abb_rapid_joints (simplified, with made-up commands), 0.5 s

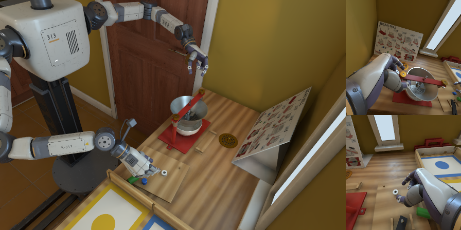R joints 51 36 -65 91 28 -46 95, 666 -91 933, 22 60 -77, 94 -34 0, 21, tips 15 22 124, 15 72 125, 6 43 74, -10 40 66, -22 39 59. L joints 45 81 -48 107 86 -30 61, 584 342 1105, 29 -72 -64, -93 -36 -1, 25, tips 15 -19 124, 15 -74 125, 6 -44 74, -10 -40 66, -21 -39 60. Torso joints 758. Base. Camera 960 -500 1686, -36 63 -69, 83 55 8
T_ROB_R: MoveAbsJ [50.6,35.9,-64.8,91.2,28.3,-46.2,94.6], v10, fine, tool0;
T_ROB_R: g_MoveTo 20.7;
T_ROB_R: Set_thumb [14.9,21.9,124.1];
T_ROB_R: Set_index [15.3,71.8,125.5];
T_ROB_R: Set_middle [6.5,43.4,74.5];
T_ROB_R: Set_ring [-9.8,40.4,66.3];
T_ROB_R: Set_little [-21.7,39.1,59.3];
T_ROB_L: MoveAbsJ [44.7,81.5,-47.5,106.7,85.8,-29.5,60.6], v10, fine, tool0;
T_ROB_L: g_MoveTo 25.1;
T_ROB_L: Set_thumb [15.5,-19.1,124.0];
T_ROB_L: Set_index [15.2,-74.5,125.1];
T_ROB_L: Set_middle [6.5,-44.0,74.1];
T_ROB_L: Set_ring [-9.8,-39.9,66.0];
T_ROB_L: Set_little [-21.1,-39.4,59.7];
Set_torso [758.2];
Set_base [0.0,0.0,0.0];

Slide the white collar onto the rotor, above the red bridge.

T_ROB_R: MoveAbsJ [49.6,30.1,-66.5,81.7,24.7,-42.3,94.2], v150, fine, tool0;
T_ROB_R: Set_thumb [14.9,22.2,124.4];
T_ROB_R: Set_index [14.5,71.9,124.9];
T_ROB_R: Set_middle [6.5,43.4,74.6];
T_ROB_R: Set_ring [-9.8,40.4,66.5];
T_ROB_R: Set_little [-21.5,39.1,59.4];
T_ROB_L: MoveAbsJ [45.1,83.5,-47.4,111.5,74.9,-30.6,74.6], v40, fine, tool0;
T_ROB_L: g_MoveTo 24.9;
T_ROB_L: Set_thumb [15.4,-19.2,124.0];
T_ROB_L: Set_index [15.3,-74.2,125.1];
T_ROB_L: Set_middle [6.5,-44.0,74.2];
T_ROB_L: Set_ring [-9.9,-40.0,65.6];
T_ROB_L: Set_little [-20.9,-39.8,59.1];
Set_base [0.0,0.1,0.0];
